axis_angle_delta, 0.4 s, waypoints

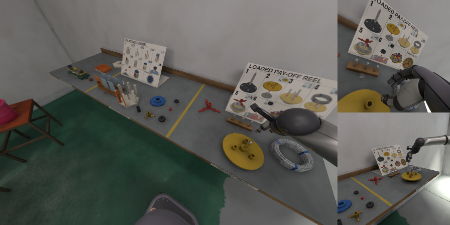R 536 -147 162, 13 18 -98, 86 -52 2, 23, tips 13 22 104, 20 57 106, 6 57 105, -8 34 55. Base. Head 32 48. Camera 117 40 549, 57 35 -74, 52 -85 0

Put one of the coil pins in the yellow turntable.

position: 10.2 -0.4 -3.5; rotation: -0.55 0.31 0.77 13.8; gripper: 2.4; thumb: 0.0 0.0 0.0; index: 0.0 0.0 0.0; middle: 0.0 0.0 0.0; ring: 0.0 0.0 0.0
base: 0.0 0.0 0.0
